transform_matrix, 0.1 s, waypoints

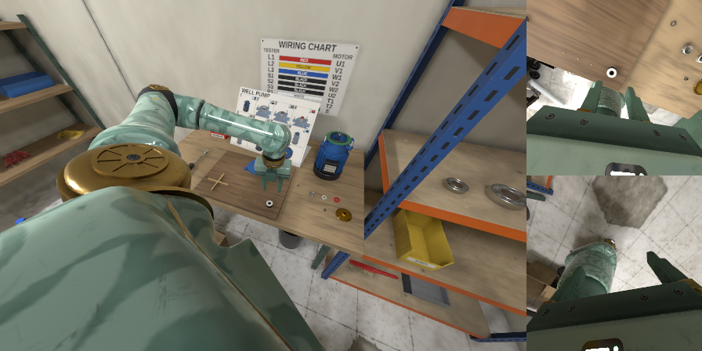R 258 -288 -13, 0 -1 -100, -12 -99 1, 110. L 360 378 121, 0 0 -100, 70 -71 0, 41. Base. Head 55 46. Camera 104 66 599, 40 57 -72, 82 -57 0
right matrix: 0.993 -0.118 -0.002 0.258 -0.118 -0.993 -0.008 -0.288 -0.001 0.008 -1.000 -0.013; gripper: 0.110
left matrix: 0.710 0.704 -0.002 0.360 0.704 -0.710 -0.005 0.378 -0.005 0.002 -1.000 0.121; gripper: 0.041
base: 0.000 0.000 0.000
head: 0.961 0.803

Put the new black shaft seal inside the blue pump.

right matrix: 0.994 -0.110 -0.004 0.258 -0.110 -0.994 -0.011 -0.288 -0.003 0.012 -1.000 -0.013
left matrix: 0.710 0.704 -0.002 0.358 0.704 -0.710 -0.005 0.380 -0.005 0.002 -1.000 0.087
head: 0.949 0.805
